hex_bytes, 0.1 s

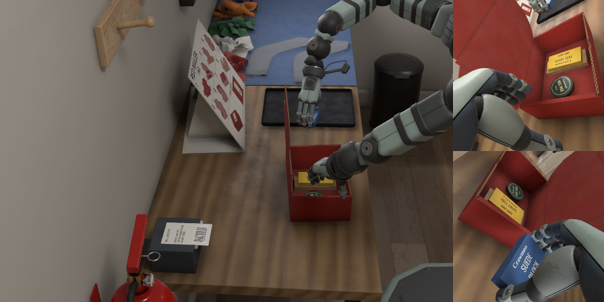R 200 982 1584, -1 100 1, -37 0 -93, 66, tips 12 1 105, 18 79 106, 3 80 105, -11 80 102. L 206 955 1219, 11 98 15, 55 7 -83, 69, tips 12 2 105, 17 -80 106, 3 -80 105, -10 -81 102. Base. Camera 1105, -3 57 82, 100 5 0

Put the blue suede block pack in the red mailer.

82F8DF7FD7FF8007135D87F27F77FF800800800800800800800800800800800800800800800234800800800800800800800800800800800800800800800
